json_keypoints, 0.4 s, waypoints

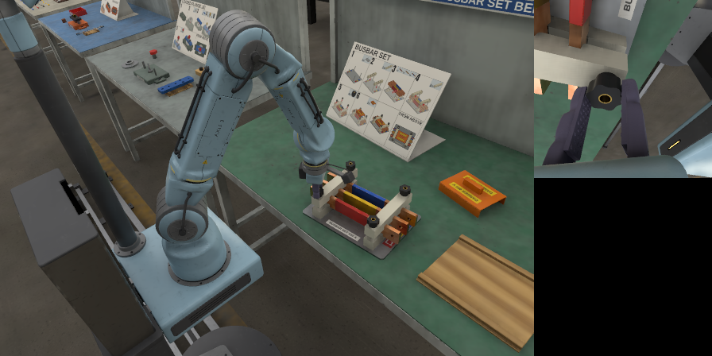R 412 -79 105, 0 0 -100, -83 -56 0, 29. Camera -119 -666 824, 42 65 -63, 78 -62 -12
{"arm": {"points": [411.9, -78.7, 225.2, 432.0, -64.9, 105.2, 391.5, -92.1, 105.2]}}

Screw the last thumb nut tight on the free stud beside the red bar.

{"arm": {"points": [411.3, -76.2, 225.2, 420.6, -72.4, 105.2, 402.0, -79.6, 105.2]}}
